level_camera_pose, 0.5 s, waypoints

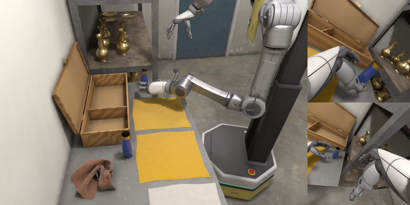R 144 463 1191, 0 100 0, -98 0 22, 104, tips 9 -10 133, 25 112 135, 7 113 135, -11 113 131. L -35 661 1036, -35 35 87, 93 0 38, 79, tips 11 -3 134, 25 -99 135, 6 -99 135, -11 -99 131. Base. Camera 742, 0 61 79, 100 0 0
R536616548500600500402500522104t500500500i500500500m500500500r500500500 L491665509465535587593500538079t500500500i500500500m500500500r500500500 B500500500

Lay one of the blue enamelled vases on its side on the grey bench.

L486670521465535587593500538079
